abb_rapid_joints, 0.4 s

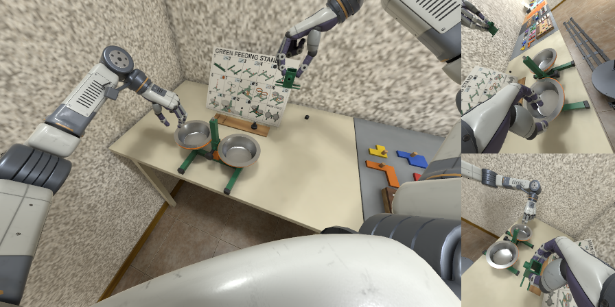R joints 113 66 -90 88 127 -82 -21, 510 -309 1205, -18 15 -97, 61 79 1, 22, tips 15 26 124, 24 63 125, 6 63 126, -10 43 56, -22 42 51. L joints 75 19 -58 62 99 -92 -66, 604 55 1024, 0 0 -100, 30 95 0, 30, tips 15 -24 125, 24 -70 125, 7 -70 125, -10 -40 66, -21 -39 60. Torso joints 711. Base. Head -16 52. Camera 122 -21 1415, 59 -17 -79, -28 -96 0
T_ROB_R: MoveAbsJ [113.1,66.5,-90.3,87.9,126.8,-82.4,-21.2], vmax, fine, tool0;
T_ROB_R: g_MoveTo 22.0;
T_ROB_R: Set_thumb [15.0,26.3,124.1];
T_ROB_R: Set_index [24.2,63.2,125.2];
T_ROB_R: Set_middle [6.4,63.3,125.7];
T_ROB_R: Set_ring [-10.1,43.2,55.7];
T_ROB_R: Set_little [-21.9,41.6,50.8];
T_ROB_L: MoveAbsJ [75.4,18.6,-58.4,62.4,99.1,-92.4,-65.7], vmax, fine, tool0;
T_ROB_L: g_MoveTo 30.2;
T_ROB_L: Set_thumb [15.3,-24.5,124.6];
T_ROB_L: Set_index [23.5,-69.6,125.4];
T_ROB_L: Set_middle [6.6,-69.7,125.3];
T_ROB_L: Set_ring [-10.1,-40.2,65.8];
T_ROB_L: Set_little [-21.2,-38.9,59.6];
Set_torso [711.3];
Set_base [0.0,0.0,0.0];
Set_head [-16.3,52.3];

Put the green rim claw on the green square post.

T_ROB_R: MoveAbsJ [112.8,58.6,-89.8,95.3,123.6,-72.9,-7.2], vmax, fine, tool0;
T_ROB_R: g_MoveTo 7.2;
T_ROB_R: Set_thumb [16.7,43.5,119.5];
T_ROB_R: Set_index [22.8,55.3,122.9];
T_ROB_R: Set_middle [5.9,55.6,123.0];
T_ROB_R: Set_ring [-10.2,43.5,55.5];
T_ROB_R: Set_little [-21.5,41.6,50.8];
T_ROB_L: MoveAbsJ [75.4,18.6,-58.3,62.4,99.1,-92.5,-65.7], vmax, fine, tool0;
T_ROB_L: Set_thumb [15.5,-24.2,124.7];
T_ROB_L: Set_index [23.5,-69.7,125.4];
T_ROB_L: Set_middle [6.5,-69.8,125.3];
T_ROB_L: Set_ring [-10.1,-39.9,65.6];
T_ROB_L: Set_little [-20.9,-38.9,59.7];
Set_torso [710.2];
Set_base [0.1,0.1,0.0];
